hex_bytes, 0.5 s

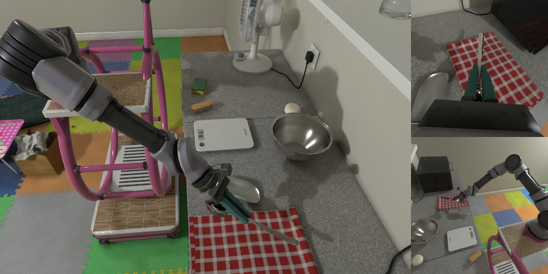R 106 678 376, 70 63 -34, -44 0 -90, 8. Camera 762, 0 70 71, 100 0 0

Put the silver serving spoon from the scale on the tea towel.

7A49B89778237F77EAFFF
